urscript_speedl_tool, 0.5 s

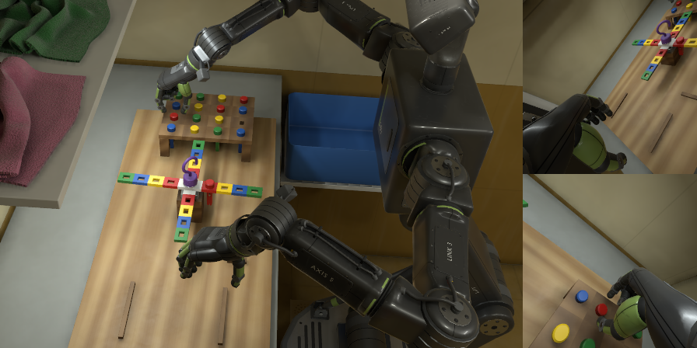R -167 1040 1373, 0 100 0, -100 0 3, 22, tips 15 22 125, 15 72 126, 7 44 74, -10 40 66, -21 39 59. L -27 931 750, 0 100 -2, 89 -1 -46, 66, tips 15 -6 124, 21 -87 125, 4 -87 125, -13 -87 121, -27 -87 110. Base. Camera 1161, 4 67 74, 100 -6 0

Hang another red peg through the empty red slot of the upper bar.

speedl(in_tool([0.000, 0.001, 0.023, 0.00, 0.00, 0.00]), a=5) # right
rq_move(197) # right
set_thumb([0.000, 0.000, 0.000]) # right
set_index([0.000, 0.000, 0.000]) # right
set_middle([0.000, 0.000, 0.000]) # right
set_ring([0.000, 0.000, 0.000]) # right
set_little([0.000, 0.000, 0.000]) # right
speedl(in_tool([0.000, 0.000, 0.000, 0.00, 0.00, 0.00]), a=5) # left
rq_move(80) # left
set_thumb([0.000, 0.000, 0.000]) # left
set_index([0.000, 0.000, 0.000]) # left
set_middle([0.000, 0.000, 0.000]) # left
set_ring([0.000, 0.000, 0.000]) # left
set_little([0.000, 0.000, 0.000]) # left
set_base([0.000, 0.000, 0.000])
